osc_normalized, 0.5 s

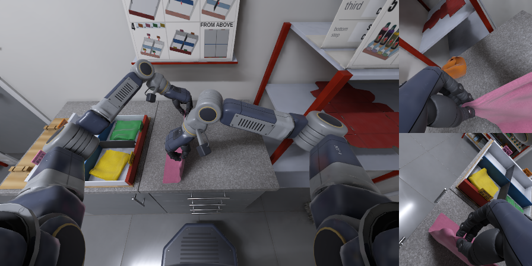R 367 64 165, 2 -11 -99, -9 99 -11, 0, tips 17 43 122, 23 56 125, 6 53 124, -10 43 56, -22 41 51. L 585 64 168, 0 -10 -99, -10 99 -10, 0, tips 15 -41 125, 23 -52 126, 5 -49 126, -10 -43 56, -22 -42 51. Base. Head 0 52. Camera 110 1 633, 61 0 -79, 0 -100 0

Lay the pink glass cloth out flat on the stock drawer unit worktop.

[0.007, -0.219, -0.202, 0.000, 0.000, 0.000, 1.00, 0.000, 0.000, 0.000, 0.000, 0.000, 0.000, 0.000, 0.000, 0.000, 0.000, 0.000, 0.000, 0.000, 0.000, 0.000, 0.001, -0.232, -0.207, 0.004, -0.008, -0.002, 1.00, 0.000, 0.000, 0.000, 0.000, 0.000, 0.000, 0.000, 0.000, 0.000, 0.000, 0.000, 0.000, 0.000, 0.000, 0.000, 0.000, 0.000, 0.000, 0.000, 0.000]
